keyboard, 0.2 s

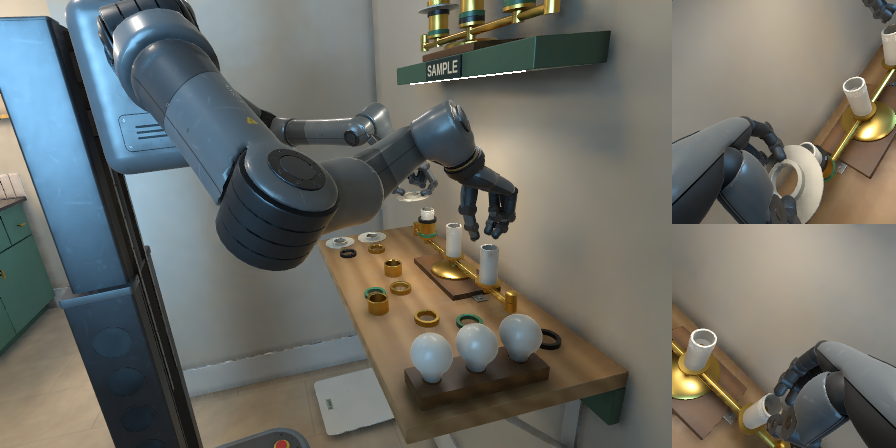R 250 260 647, -1 100 0, 94 1 35, 21, tips 17 28 124, 25 66 125, 6 65 125, -13 40 67. L 179 267 951, -4 100 1, -99 -5 15, 23, tips 17 -19 108, 26 -73 109, 6 -44 64, -13 -42 56. Base. Camera 421, -3 33 94, 100 9 0

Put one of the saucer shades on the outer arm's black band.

R> x1 L> d13 r1 s26 q2 x15
